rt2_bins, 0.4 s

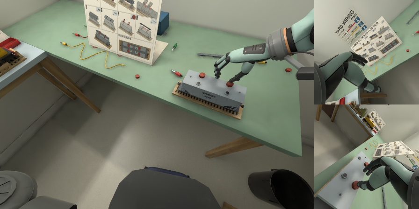R 512 -132 913, 1 6 -100, 30 95 6, 29, tips 13 19 105, 18 61 105, 3 60 106. L 455 433 1146, 0 0 -100, -100 10 0, 72, tips 13 3 104, 17 -82 105, 3 -82 105. Base. Camera 228 17 1199, 47 14 -87, 18 -98 -6

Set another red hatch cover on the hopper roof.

0 128 128 131 128 128 128 161 127 128 127 128 128 128 128 128 128 128 128 128 128 128 128 25 128 128 128 128 128 128 128 128 128 128 128 128
